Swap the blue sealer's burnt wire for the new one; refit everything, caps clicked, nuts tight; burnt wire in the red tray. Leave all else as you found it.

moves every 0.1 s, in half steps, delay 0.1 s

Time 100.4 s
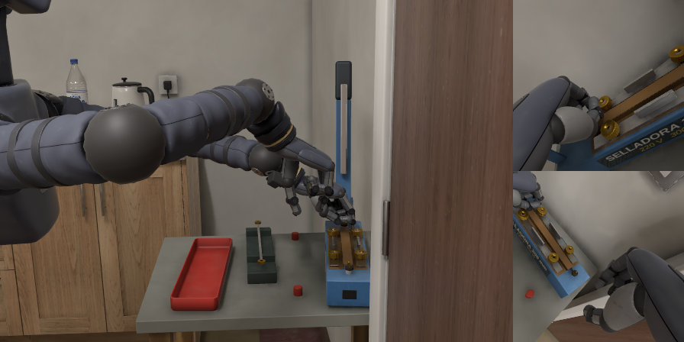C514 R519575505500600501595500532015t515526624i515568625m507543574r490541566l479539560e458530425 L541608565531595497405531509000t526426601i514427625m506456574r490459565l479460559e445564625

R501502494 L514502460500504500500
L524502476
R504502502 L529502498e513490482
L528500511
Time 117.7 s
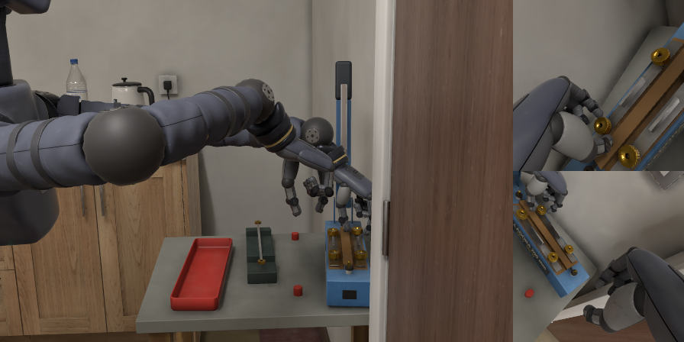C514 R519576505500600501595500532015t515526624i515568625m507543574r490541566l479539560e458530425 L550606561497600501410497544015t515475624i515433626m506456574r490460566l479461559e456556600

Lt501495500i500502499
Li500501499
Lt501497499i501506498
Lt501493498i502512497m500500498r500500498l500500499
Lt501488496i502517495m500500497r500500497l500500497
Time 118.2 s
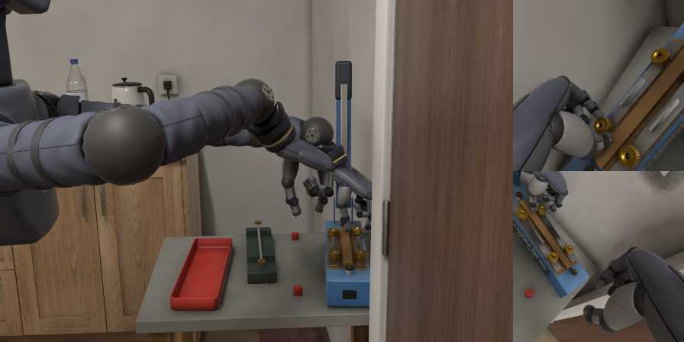C514 R519575505500600501595500532015t515526624i515568625m507543574r490541566l479539560e458530425 L550606561497600501410497544011t515471625i515435626m506456574r490460566l479461559e456555600

Lt501486496i502518495m500500497l501500497
Li502516495m500500497r500500497
Lm500500497r500500497l501499498
Lm500500497l501500498
L500498504m500500497r500500497l500500498
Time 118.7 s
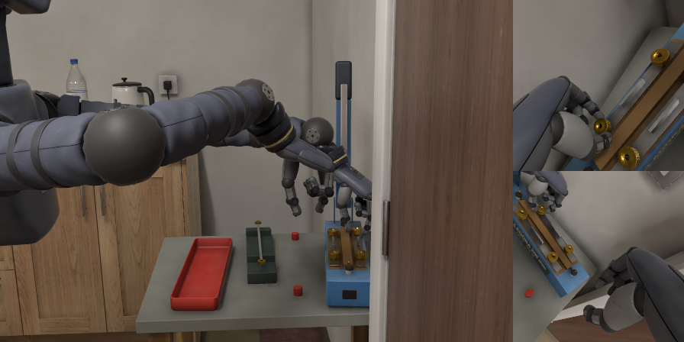C514 R519576505500600501595500532015t515526624i515568625m507543574r490541566l479539560e458530425 L551606561497600501410497544009t515471624i515438626m506456570r490460562l479461556e457556600

L501494503m500500497l500500498
L501494503500480500500
L498494504500448500500m500500497r500499497l500499498
L498494504500428500500
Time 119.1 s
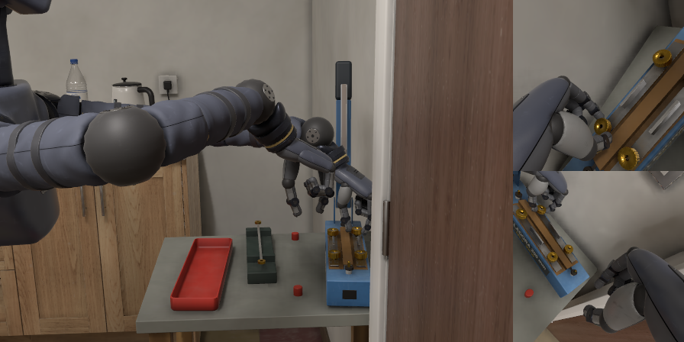C514 R519576504500600501595500532015t515526624i515568625m507543574r490541566l479539560e458530425 L551606561496600501408496539009t515471624i515438625m506456567r490460560l479460553e456555600

L499494502500416500500
L499494502502410501500m500499498r500499498l500499499
L499494502502408501500
L497494501503418499500
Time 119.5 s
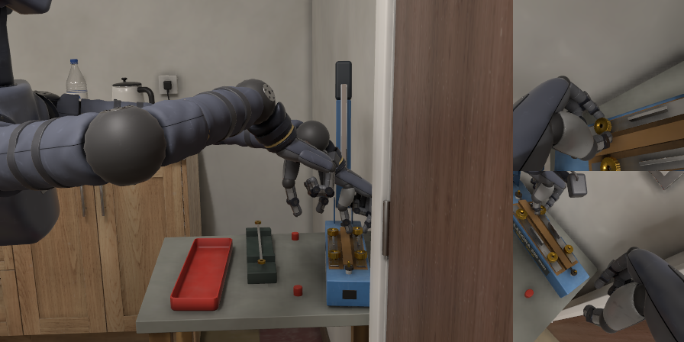C514 R519576505500600501595500532015t515526624i515568625m507543574r490541566l479539560e458530425 L551606561496600499401496488009t515470624i515437626m506456565r490459557l479460552e458553596

L497494501501454498500r499499499l500499499
L497492501500486500500
hold
hold
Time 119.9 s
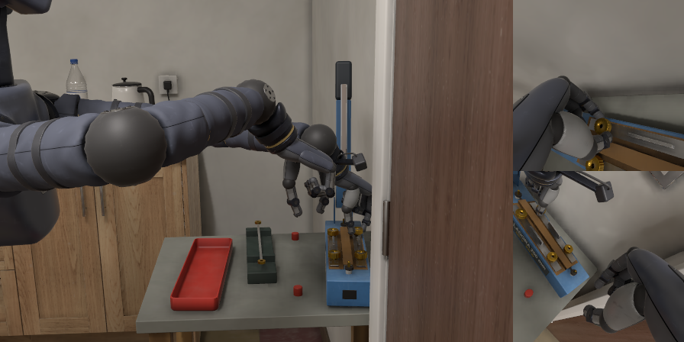C514 R519576504500600501595500532015t515526624i515568625m507543574r490541566l479539560e458530425 L551606561497600498417496444009t515471624i515437626m506455563r490458556l478458551e459552586

hold
L497498501
L497504501
hold
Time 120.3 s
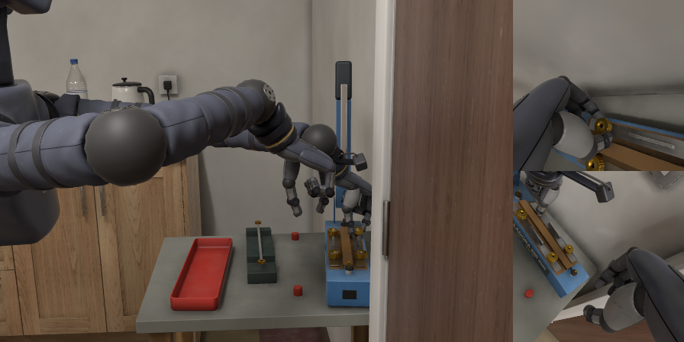C514 R519576505500600501595500532015t515526624i515568625m507543574r490541566l479539560e458530425 L551606561497600498417496444009t516471624i515438626m506455563r490458556l478458551e459552585

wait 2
Lt500493498i501508498
Lt501500500i500499500
Lt500502500i500498500
Lt500503500i500497500
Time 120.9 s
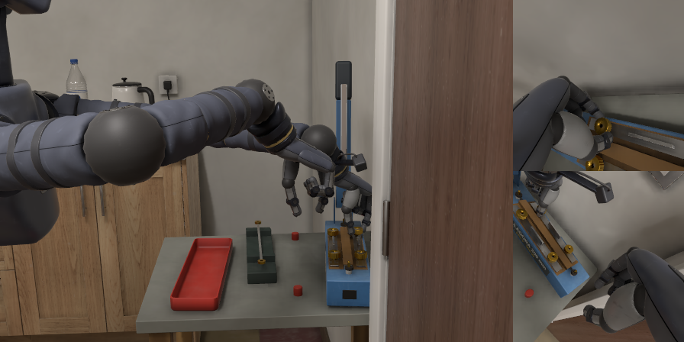C514 R519576505500600501595500532015t515526624i515568625m507543574r490541566l479539560e458530425 L551606561497600498417497444011t516472624i515436626m506455563r490458556l478458551e459552585

Lt500504500i500497500
hold
Lt500503500
hold
L500500500500522500500
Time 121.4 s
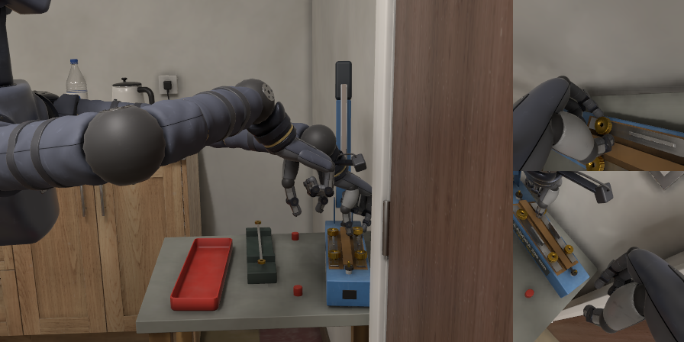C514 R519576505500600501595500532015t515526624i515568625m507543574r490541566l479539560e458530425 L551606562497600498417496444016t516475624i515433626m506455563r490458556l478458551e459552585

L500498500500558500500t500502500
L499498502500582500500
L499498502498592499500t500499500i500499500m500501503r500501502l500501502
L500500500498590499500t499498500m500500506r500501503l500501503e490510541
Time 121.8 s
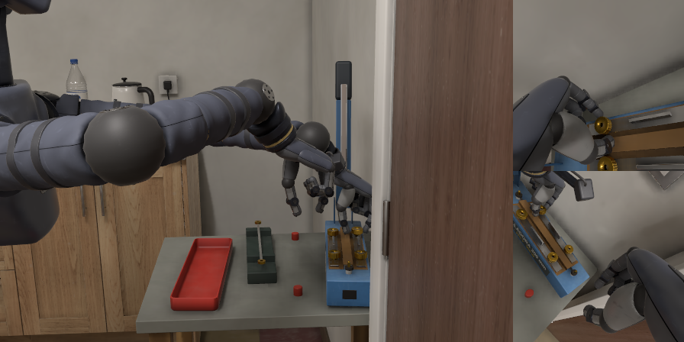C514 R519576505500600501595500532015t515526624i515568625m507543574r490541566l479539560e458530425 L550606562496600500401496487018t516477624i515433626m506455563r490458556l478458551e457554596

L501500498498582499500m500500506r500502508l501502506
L501502498498570499500m500500504l501501503
L499502497499542497500m500500502r500500504l501502504
Lm500500502r500500502l501501503
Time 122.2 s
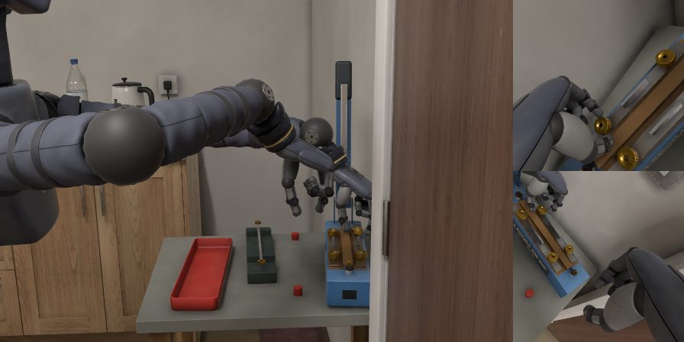C514 R519576505500600501595500532015t515526624i515568625m507543574r490541566l479539560e458530425 L551606561497600501409496542016t515475624i515431626m506456569r490460563l478460556e456556600

Lm500500502r500500502
Lm500500502
Lm500500502l500500501
Lt499500501i499502500m500501503r500500501l500500501
Lt500496501i500506500
L501502503t500496500i500507499
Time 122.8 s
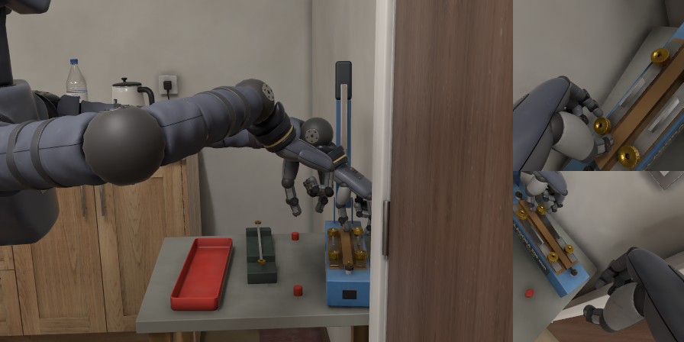C514 R519576505500600501595500532015t515526624i515568625m507543574r490541566l479539560e458530425 L550606561497600501410497544016t515475624i515432626m507456573r490460565l479461559e456557600

Lt500494500i501507500
Lt499493499i500502499
hold
L500504500502500501500t500498499i501505499
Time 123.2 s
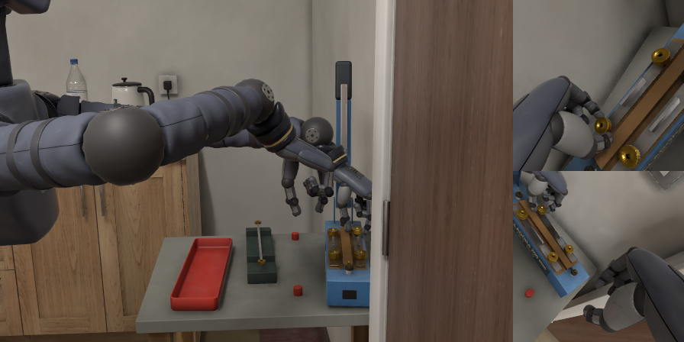C514 R519576505500600501595500532015t515526624i515568625m507543574r490541566l479539560e458530425 L551606561497600501410497544009t515471625i515436626m507457574r490460566l479461559e456556600

Lt500493498i501511498m500500499r500500499l500500499
L502502501500500500500t501488497i502516496m500500497r500500497l501500497
Lt501485495i502518494
Lm500500497r500500497
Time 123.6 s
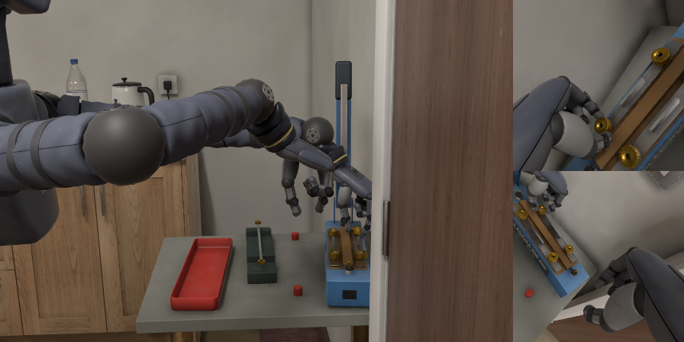C514 R519576505500600501595500532015t515526624i515568625m507543574r490541566l479539560e458530425 L551606561497600502410496544008t515470624i515438626m507457573r490460565l478461558e457556599

Li503516495m500500497r500500497l501499497
L499502502m500500497
Lm500500497r500500497
Lt501485496m500500497r500499497l500500498
L499500502
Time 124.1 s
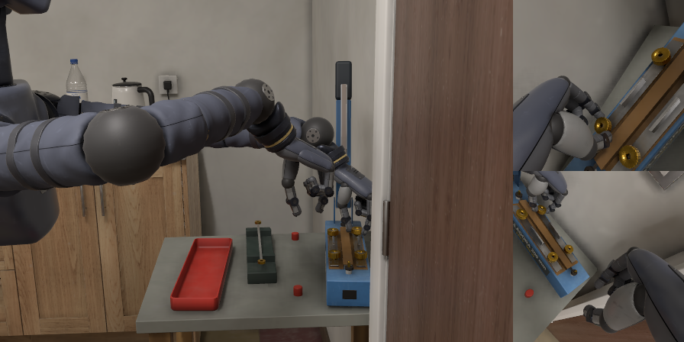C514 R519576505500600501595500532015t515526624i515568625m507543574r490541566l479539560e458530425 L551606561497600501410497544007t515470624i516438626m507456568r490460561l479460554e456556599

L499494502m500500497r500499497l500500498
L500494500500480500500
L500494500500448500500
L499494502500428500500t502485496m500499498r500499499l500499499
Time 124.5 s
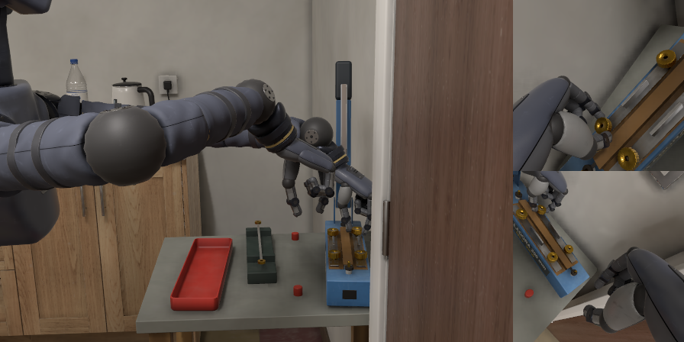C514 R519576505500600501595500532015t515526624i515568625m507543574r490541566l479539560e458530425 L551606561496600501406496534007t515470624i516438626m507456565r490459557l479460552e456556600

L499496502500418500500
L498496499500410500500
L498496499500408500500m500499499r500499499l500499500
L498494499500420500500
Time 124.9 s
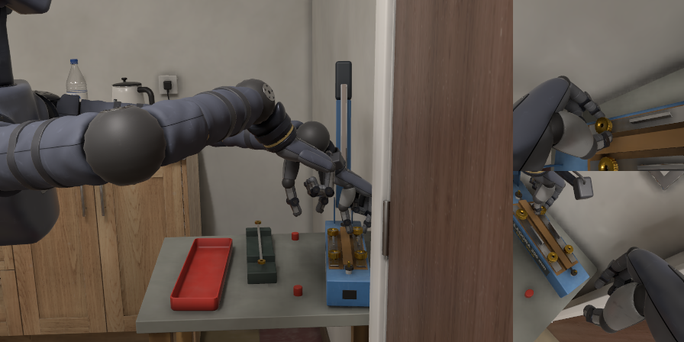C514 R519576505500600501595500532015t515526624i515568625m507543574r490541566l479539560e458530425 L551606562496600499404496471008t515470624i516438626m507455563r490458557l478459551e457554597

L498494499500454500500
hold
hold
L498500499
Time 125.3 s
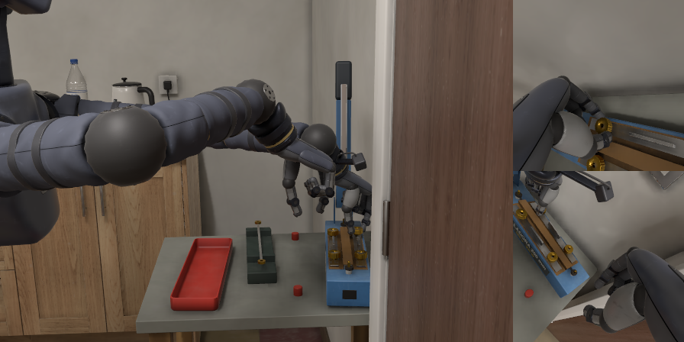C514 R519576505500600501595500532015t515526624i515568625m507543574r490541566l479539560e458530425 L551606562497600498417496445009t515470625i516438626m507455563r490457556l478458551e459553586

L498504499
L498504499
Lt503485495
hold
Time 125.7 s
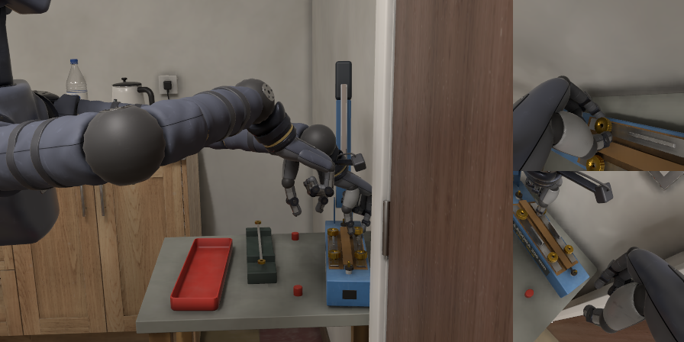C514 R519575505500600501595500532015t515526624i515568625m507543574r490541566l479539560e458530425 L551606562497600498417497445008t515470625i516438626m507455563r490457556l478458551e459553586

hold
Lt502492498i501508497
Lt499500500i500501500
Lt500502500i500499500
Lt500503500i500498500
Lt500504500i500497500
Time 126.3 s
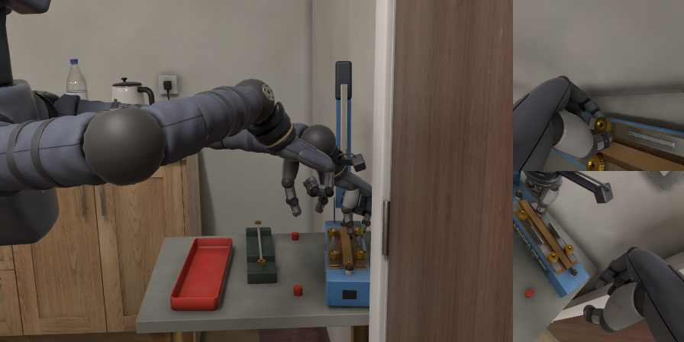C514 R519576505500600501595500532015t515526624i515568625m507543574r490541566l479539560e458530425 L551606561497600498417496445010t515471624i516437626m507455563r490457556l478458551e459553586

Lt500506500i500494499m500501503r500501502l500501501
Lt500506500i499495499m500501506r500503503l500500503
Lt500506500i499498499r500502506l500501503
Li499500500m499500506r500501504l501502506
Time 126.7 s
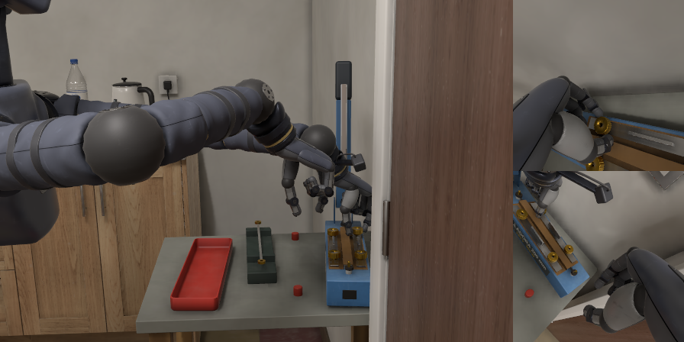C514 R519576505500600501595500532015t515526624i515568625m507543574r490541566l479539560e458530425 L551606561497600498417496445017t515476624i516431625m507456567r490459558l478459553e459553586

Lt500503501m499500505r500500503
Lt500502501i500501500m500501504r500500502
Lm500501503r500500502l500500502
Lt500501501m500500502r500500502l500500502
Lt500501500r500500502
L500500500500520500500r500500502
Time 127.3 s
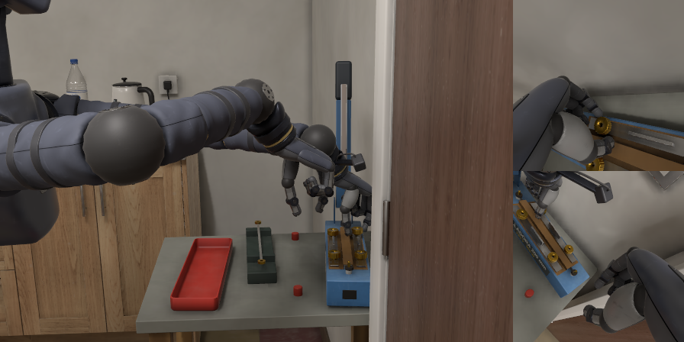C514 R519576505500600501595500532015t515526624i515568625m507543574r490541566l479539560e458530425 L551606561497600498417496445018t515477625i515431625m506457573r490460564l479461559e459553586

L500500500500558500500t500501500
L501498503500582500500t500499500
L500498504501590498500e488508563
L499500502499588497500t500498500
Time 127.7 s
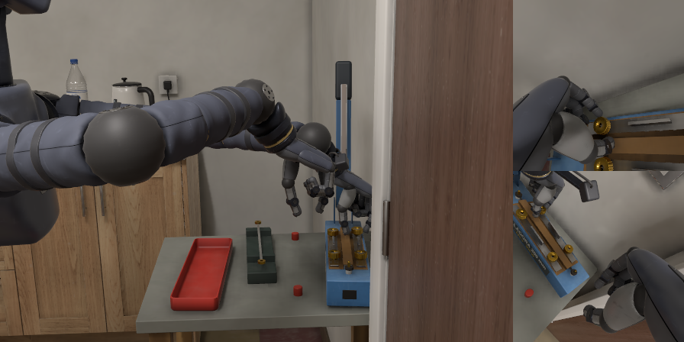C514 R519576505500600501595500532015t515526624i515568625m507543574r490541566l479539560e458530425 L551606561496600499402496479019t515478625i515431625m506456574r490460566l479461560e457555596

L500500500498582499500t500497500e496504518
L501502498500570500500
L502502501499540497500
L502502501498514499500t499499500
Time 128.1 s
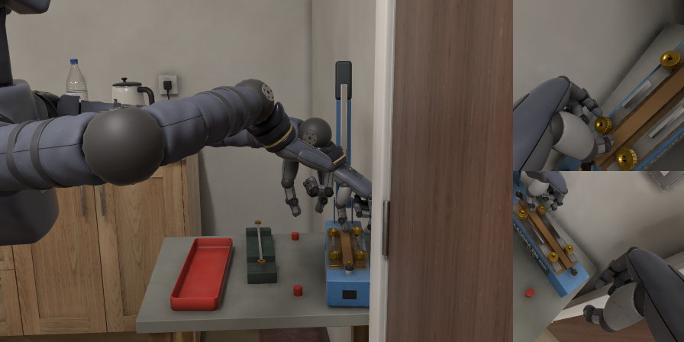C514 R519576505500600501595500532015t515526624i515568625m507543574r490541566l479539560e458530425 L550606561496600502408496539016t516475625i515431625m506456574r490460566l479461560e456556600

L500502504500502500500
hold
Lt498499499
Lt499494499i500504500
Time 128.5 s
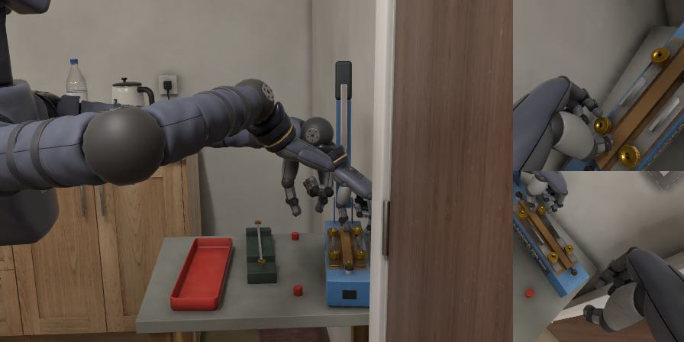C514 R519575505500600501595500532015t515526624i515568625m507543574r490541566l479539560e458530425 L550606561497600501410497544015t516474625i515431625m506456574r490460566l479461560e456556600

Lt499495500
Li500505500
Lt500496500i500505500
Lt500495500i499500500
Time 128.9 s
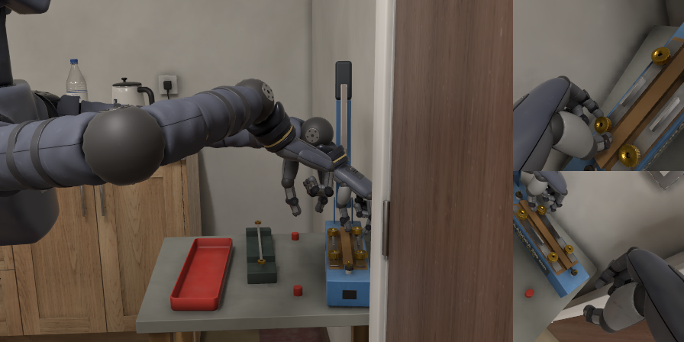C514 R519575505500600501595499532015t515526624i515568625m507543574r490541566l479539560e458530425 L550606562497600501410497544010t515471625i515434626m506456574r490460566l479461560e456556600

Lt500494500
Lt500497499i500505499
Lt501492497i502511497m500500499r500500499l500500498
L502504501t501487495i503516495m500500497r500500497l501500497
Lt501486495i503516495
Lm500500497r500500497l501499497
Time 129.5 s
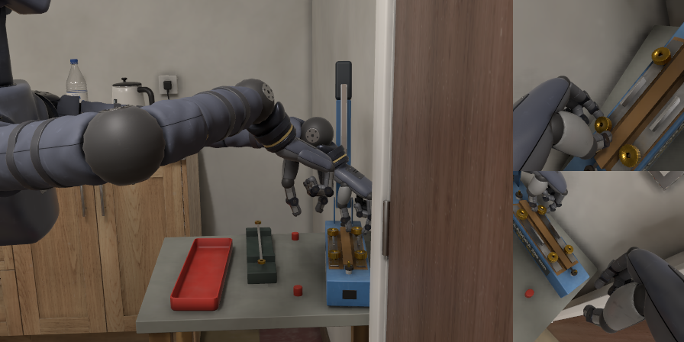C514 R519576505500600501595500532015t515526624i515568625m507543574r490541566l479539560e458530425 L551606562497600501410497544008t515469624i515436625m506456573r490460565l479461558e456556600

Lm500500497r500500497
Lm500500497l500500498
Lm500500497r500500497l500500498
hold
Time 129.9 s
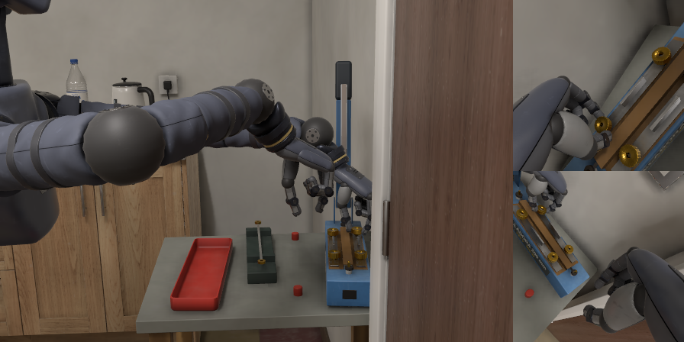C514 R519576505500600501595500532015t515526624i515568625m507543574r490541566l479539560e458530425 L551606562497600501410497544007t515469624i516437625m506456569r491460561l479460555e456556600

L500498500t501486496m500500497r500499497l500499498
L500494500500492500500
L500494500500464500500
L500494500500438500500m500500497r499499498l500499498e497502505
L497494501500422500500
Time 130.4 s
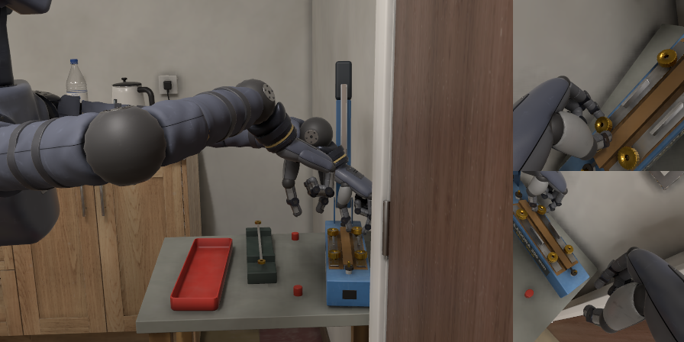C514 R519576505500600501595500532015t515526624i515568625m507543574r490541566l479539560e458530425 L551606562496600501406496533007t515469624i516437625m506456565r491459558l479459553e456556601

L498494499500412500500
L500496500500408500500m500499499r500498499
L500494500500410500500
L498494499500436500500
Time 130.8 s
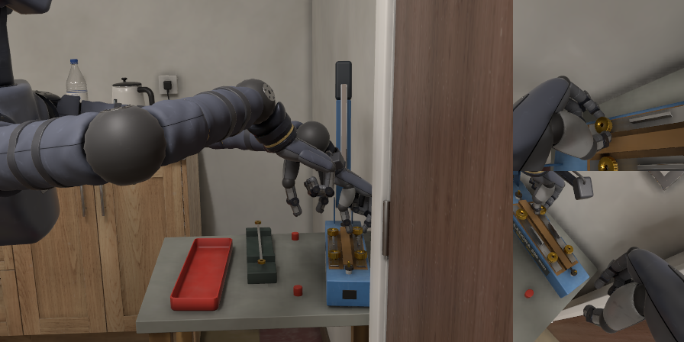C514 R519576505500600501595500532015t515526624i515568625m507543574r490541566l479539560e458530425 L551606562496600499402496479007t514469624i516437625m506456563r490458556l478459551e458555595

L498498499502472501500
hold
hold
Lt503485496
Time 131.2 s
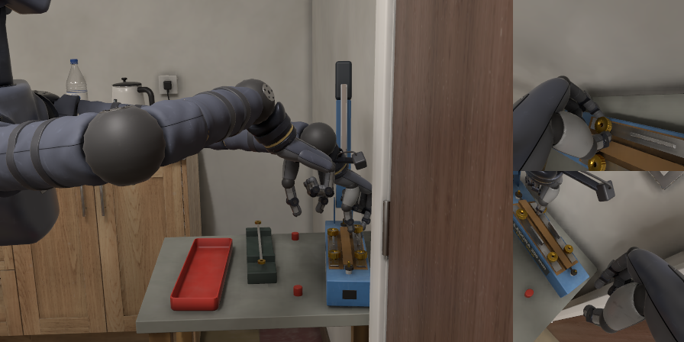C514 R519576504500600501595500532015t515526624i515568625m507543574r490541566l479539560e458530425 L551605562497600498417496444008t514469624i516437625m506455562r490457556l478459551e459554585

hold
hold
hold
L499488502
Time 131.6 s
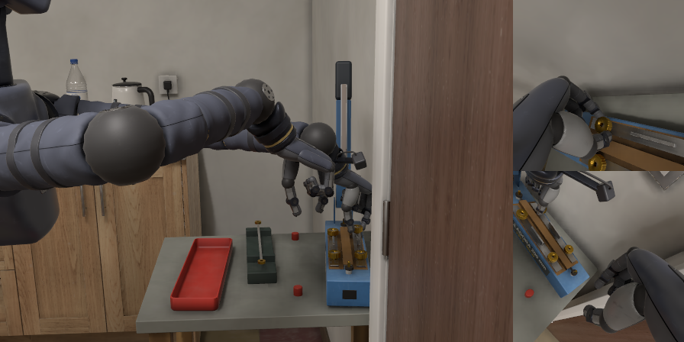C514 R519576505500600501595500532015t515526624i515568625m507543574r490541566l479539560e458530425 L551605562497600498417496444008t515469624i516437625m506455562r490457556l478459551e459554585

L497472501
L491456496500502500500e501476518
L479452488500506500500e501474531
L454472475500514500500
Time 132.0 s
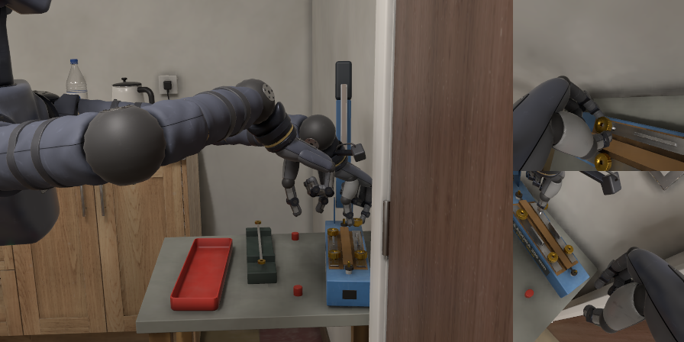C514 R519576505500600501595500532015t515526624i515568625m507543574r490541566l479539560e458530425 L550600561497600498417496445008t515469624i516437625m506455562r490457556l478459551e459551587

L428500460500520500500
L413516455500524500500
L406522450499526502500
L404526447499526502500e487518542
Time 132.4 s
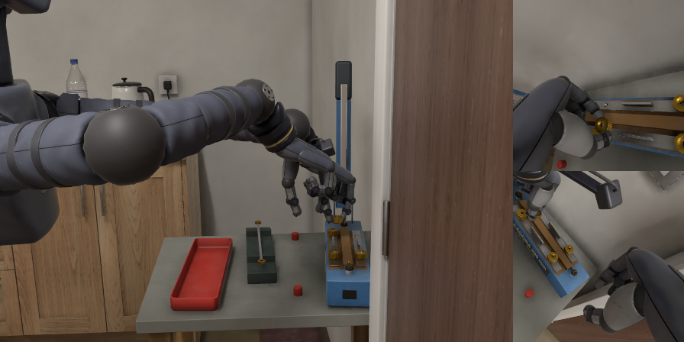C514 R519576505500600501595500532015t515526624i515568625m507543574r490541566l479539560e458530425 L536597554498600499410497457008t515469624i516437625m506455562r490457556l478459551e457552601

L404526445499526502500
L410526443499528502500
L415530436499530502500t503485496i501513496
L420532430499532502500e499518493
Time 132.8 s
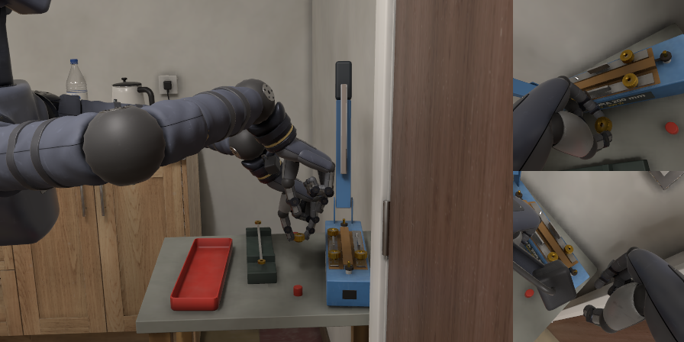C514 R519576505500600501595500532015t515526624i515568625m507543574r490541566l479539560e458530425 L518602543497600499404497473008t515469624i516437625m506455562r490457556l478459551e454557608

L423532424499534502500
L426534426500534500500
L431538431500532500500
L452544451499522502500
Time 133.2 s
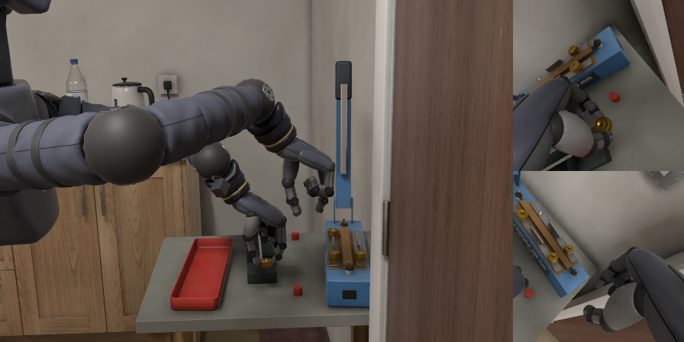C514 R519576505500600501595500532015t515526624i515568625m507543574r490541566l479539560e458530425 L498610526497600500400497501008t516469624i515437625m506455562r490457556l478459551e454562605

L481552480499510502500
L495546496e495520497
L499534502e497508501
L502516501e498506499
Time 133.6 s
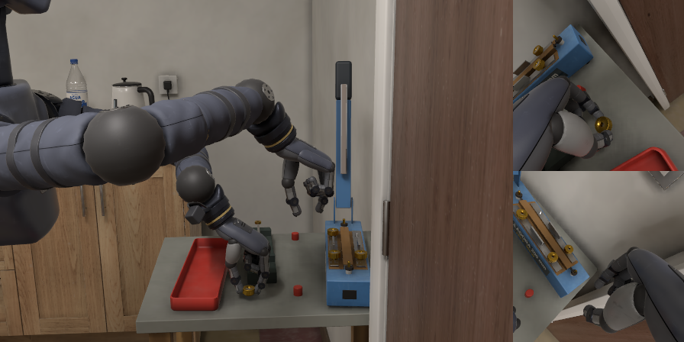C514 R519576505500600501595500532015t515526624i515568625m507543574r490541566l479539560e458530425 L491621519496600500401496511008t517469624i515437625m506455562r490457556l478459551e453568602

hold
hold
hold
Lt500491498i501508498
Lt500498500i500501500
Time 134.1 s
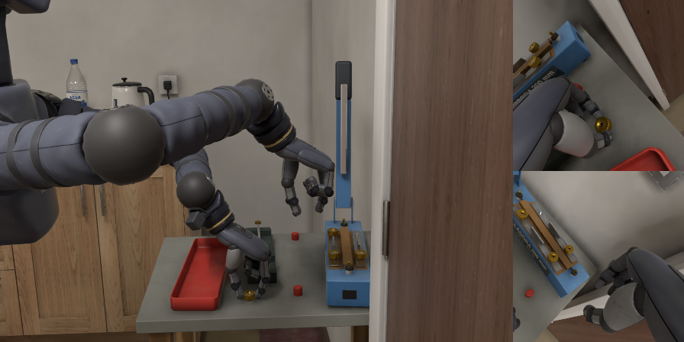C514 R519576505500600501595500532015t515526624i515568625m507543574r490541566l479539560e458530425 L492622519497600500401497511008t517469624i515437625m506455562r490457556l478459551e453568602

Lt500501500i500499500
Lt501502500i500497500
L499504502t501503500i500496500
Lt500506499i500493500m500500502r500501501l500501501
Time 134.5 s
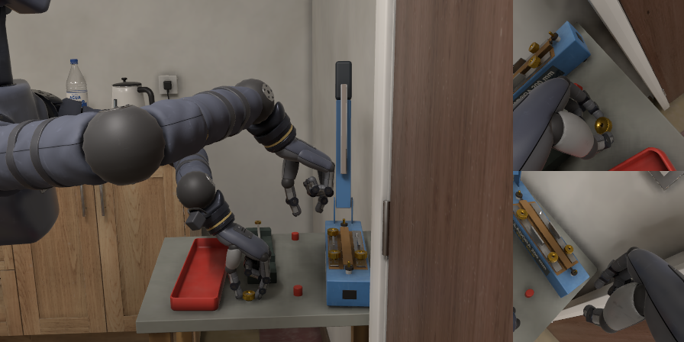C514 R519576505500600501595500532015t515526624i515568625m507543574r490541566l479539560e458530425 L492622519497600500401497511011t516471625i515436625m506455562r490457556l478459551e453568602

Lt499506499i500492500r500501502l501502503
Lt499504500i500491501m500502507r500502506l500502505
Lt499501500i500492501m500502508r500501504
Li499493501m500501508r500503504
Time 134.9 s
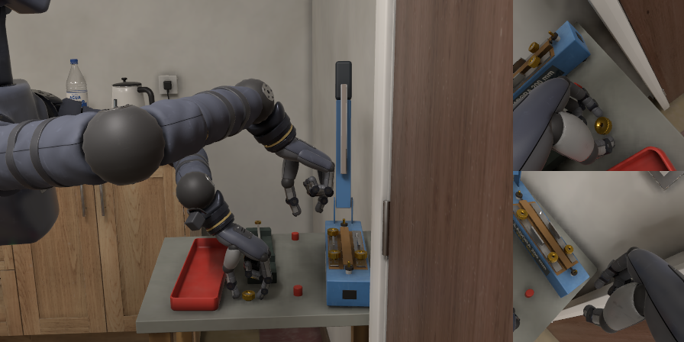C514 R519575505500600501595500532015t515526624i515568625m507543574r490541566l479539560e458530425 L491622519497600500401497511019t516477624i516431625m506456565r490458558l479460554e453568602

L502492501m500500505r500502503l501500502
L502470501r500502503
L510448511500506500500i500501500r500500502l501500502
L533438533499518497500i500504500r500500502l500500502
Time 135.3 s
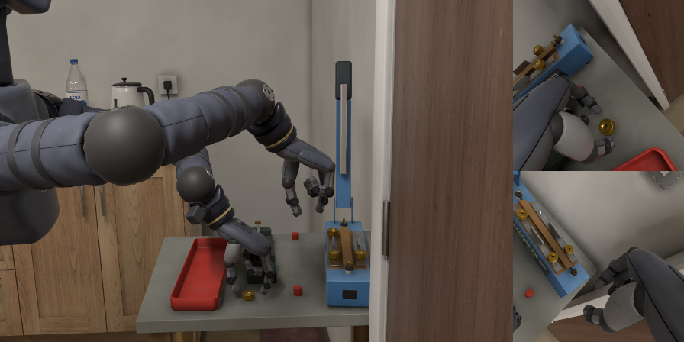C514 R519576505500600501595500532015t515526624i515568625m507543574r490541566l479539560e458530425 L492618519496600500401496512021t516477624i515425626m506457574r490461563l479461557e453567602

L554444554499530497500r500499501
L571458570497540497500i500503500r500499501l500500502e482462573
L580470579497544497500r500499501
L584474581497544497500
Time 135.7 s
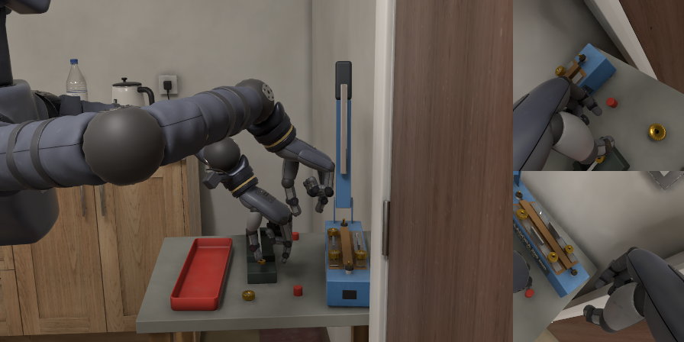C514 R519576505500600501595500532015t515526624i515568625m507543574r490541566l479539560e458530425 L505607532499600500407499536019t516477624i515429626m507457574r490460565l479461559e451559614

L582474580496544494500
L582474580496546494500
L580476579498546495500
L579478576498544495500
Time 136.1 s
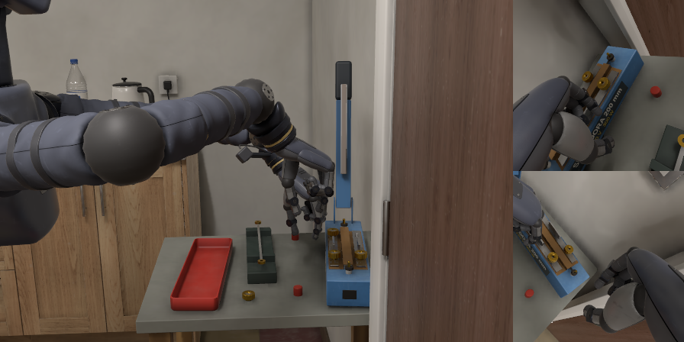C514 R519575505500600501595499532015t515526624i515568625m507543574r490541566l479539560e458530425 L521602548501600498421502562019t516477624i515429626m507457574r490460566l479461560e448556623

L569484565498538495500
L549498547497528497500
L527508528499518497500
L511506514
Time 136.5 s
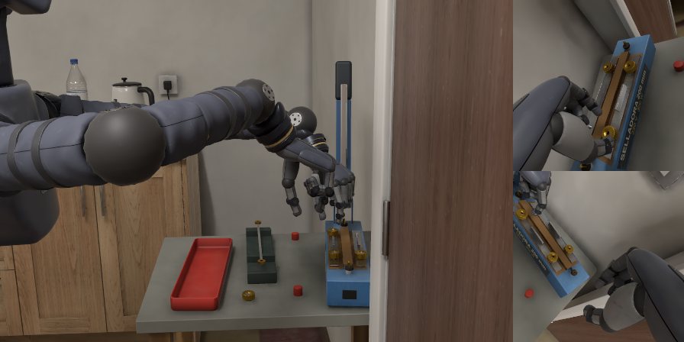C514 R519576505500600501595500532015t515526624i515568625m507543574r490541566l479539560e458530425 L537599562503600494443506582019t516477624i515429626m507457574r490460566l479461560e451557617

hold
hold
hold
L501516498i500502500
L501530498t500490498i501511497m500500499r500500499l500500499
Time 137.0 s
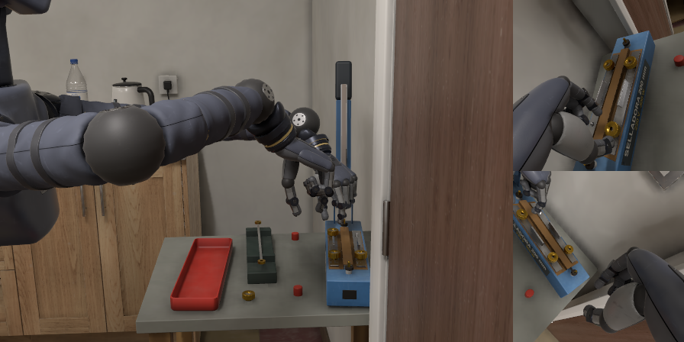C514 R519576505500600501595500532015t515526624i515568625m507543574r490541566l479539560e458530425 L538600563503600495444506583019t516477624i515429626m507457574r490460566l479461560e451557615

L499532497500502500500t500498500i500503500m500500501r500500501l501500500
L500522500t500489498i501511498m500500499r500500499l500500499
L500512500t500503501i500497501m500499501r500500501l500500501
Li500497501
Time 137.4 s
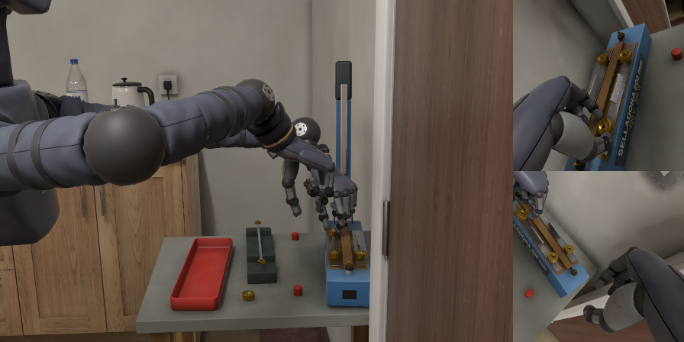C514 R519576505500600501595500532015t515526624i515568625m507543574r490541566l479539560e458530425 L538606563503600495445506583011t515472624i515435625m507457574r490460566l479461559e451560614

Lt499504501i499495501
hold
Lt500496500i500503500l500500499
Lt500494500i500505500
L498502499t500494500
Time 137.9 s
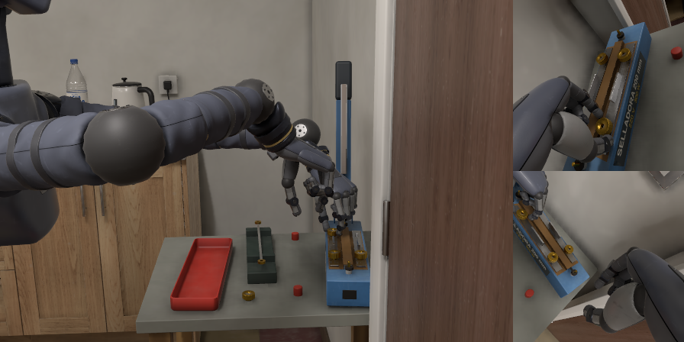C514 R519576505500600501595500532015t515526624i515568625m507543574r490541566l479539560e458530425 L538606563503600495445506583015t515475625i515433626m507456574r490460566l478461560e451560614

Lt500498500i500501500
Lt501491497i501509497m500500499r500500498l501500499
L500500500t502482494i503517494m500500497r500500497l501500497
Lt503477492i504522492
